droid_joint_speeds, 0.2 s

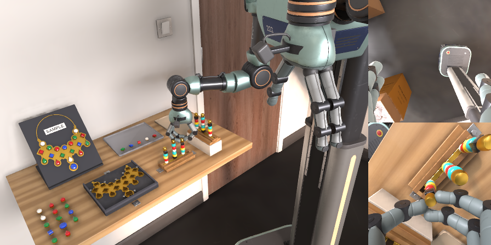R joints -6 1 103 1 -97 25, 384 -243 79, 0 0 -100, 91 -42 0, 1, tips 0 -11 129, 12 14 131, -12 0 127. L joints 16 99 128 -73 97 -52, 349 385 495, 0 0 -100, 0 -100 0, 126, tips 0 75 145, 12 -74 147, -12 -74 147. Torso joints 896. Base. Camera 630 745 739, -22 -84 -49, -95 29 -8

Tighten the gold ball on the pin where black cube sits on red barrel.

[-0.02, -0.01, 0.02, -0.01, 0.00, 0.39, 1.00, 0.000, 0.000, 0.000, 0.000, 0.000, 0.000, 0.000, 0.000, 0.000, 0.01, -0.02, 0.00, -0.01, 0.02, 0.01, 0.00, 0.000, 0.000, 0.000, 0.000, 0.000, 0.000, 0.000, 0.000, 0.000, 0.000, 0.000, 0.000, 0.00]
